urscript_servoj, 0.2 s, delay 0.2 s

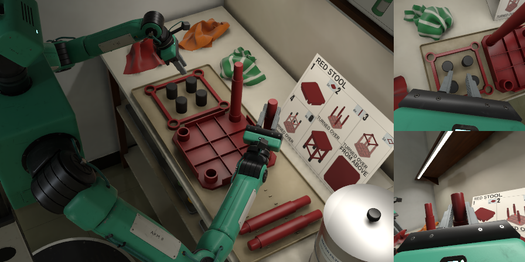R joints 39 32 -53 85 -139 -26 8, 739 -104 237, 68 61 41, 67 -74 0, 29. L joints 33 41 -25 107 -130 88 7, 634 295 150, 41 -20 -89, -43 -90 0, 32. Torso joints 679. Base. Camera -1 -1039 1378, 32 61 -73, 89 -46 0
servoj([0.6743, 0.5626, -0.9266, 1.4761, -2.4207, -0.4482, 0.1342]) # right
rq_move(188) # right
servoj([0.5687, 0.7221, -0.4365, 1.8644, -2.2616, 1.5340, 0.1248]) # left
rq_move(180) # left
set_torso([0.679])
set_base([0.000, 0.000, 0.0000])

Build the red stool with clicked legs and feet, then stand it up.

servoj([0.6733, 0.5519, -0.9558, 1.4286, -2.4305, -0.4943, 0.1424]) # right
rq_move(255) # right
servoj([0.5722, 0.7185, -0.4390, 1.8563, -2.2623, 1.5336, 0.1216]) # left
set_base([0.000, 0.000, -0.0003])
